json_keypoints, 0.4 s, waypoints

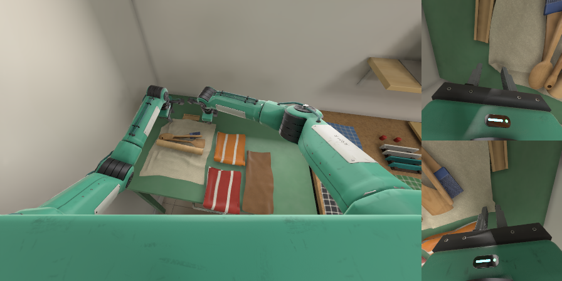R 723 6 843, 25 -4 -97, 95 -18 26, 18. L 759 222 839, 29 -6 -95, -94 17 -30, 44. Base. Head 0 55. Camera 129 1 1506, 57 0 -82, 0 -100 0
{"right": {"points": [692.7, 10.8, 958.5, 705.0, 9.2, 837.7, 741.3, 2.4, 847.5]}, "left": {"points": [723.8, 229.2, 953.9, 728.7, 227.9, 829.8, 788.9, 216.9, 848.8]}, "base": [0.0, 0.0, 0.000], "head": [0.000, 0.961]}

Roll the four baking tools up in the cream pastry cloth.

{"right": {"points": [698.0, 10.6, 958.6, 691.6, 11.8, 834.5, 753.4, 0.2, 847.9]}, "left": {"points": [729.2, 221.0, 954.4, 727.7, 221.2, 830.2, 788.8, 210.0, 845.9]}, "base": [0.1, 0.1, 0.000]}
